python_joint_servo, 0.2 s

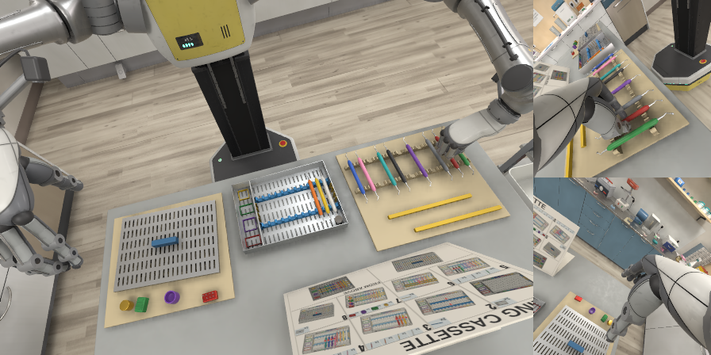R joints 92 64 -59 87 -103 84 -137, 681 -206 395, 0 0 -100, 100 0 0, 104, tips 9 -10 133, 25 112 135, 7 113 135, -11 113 131. L joints 42 79 -50 73 121 -79 -93, 546 572 35, -1 9 -100, -1 100 9, 1, tips 16 -38 135, 17 -63 136, 7 -48 80, -11 -44 71. Torso joints 751. Base. Camera 882 85 721, -50 -2 -87, 21 97 -15
right.servo_j([1.609, 1.119, -1.024, 1.524, -1.790, 1.473, -2.383])
right.gripper.move(0.104)
right.move_thumb(0.009, -0.010, 0.133)
right.move_index(0.025, 0.112, 0.135)
right.move_middle(0.007, 0.113, 0.135)
right.move_ring(-0.011, 0.113, 0.131)
left.servo_j([0.732, 1.371, -0.868, 1.281, 2.106, -1.380, -1.619])
left.gripper.move(0.001)
left.move_thumb(0.016, -0.038, 0.135)
left.move_index(0.017, -0.063, 0.136)
left.move_middle(0.007, -0.048, 0.080)
left.move_ring(-0.011, -0.044, 0.071)
torso.move(0.751)
base.move(0.000, 0.000, 0.000)

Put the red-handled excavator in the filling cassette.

left.servo_j([0.728, 1.367, -0.868, 1.278, 2.103, -1.375, -1.622])
left.gripper.move(0.000)
left.move_thumb(0.017, -0.043, 0.134)
left.move_index(0.018, -0.057, 0.136)
left.move_middle(0.007, -0.047, 0.080)
left.move_ring(-0.011, -0.043, 0.071)
